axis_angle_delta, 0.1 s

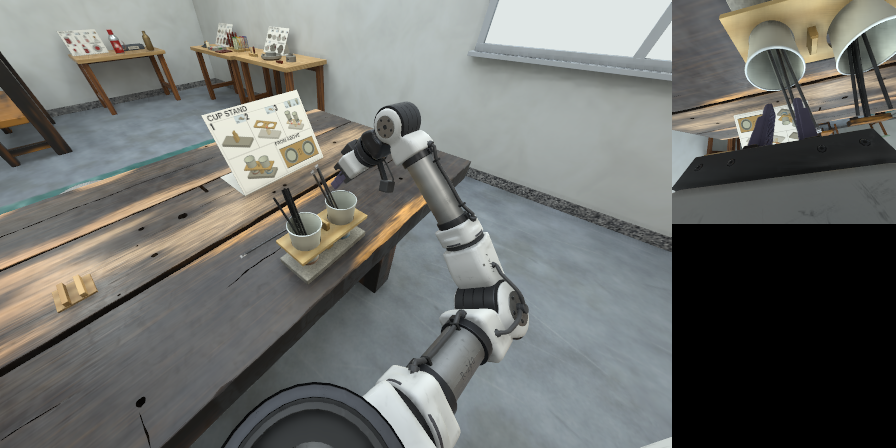R 770 -143 213, 48 35 -81, -58 81 0, 27. Base. Camera 251 -18 562, 71 -15 -68, -21 -98 0

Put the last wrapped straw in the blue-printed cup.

position: -0.2 -0.2 0.5; rotation: 0.54 -0.84 0.00 0.7
base: 0.0 0.0 0.0
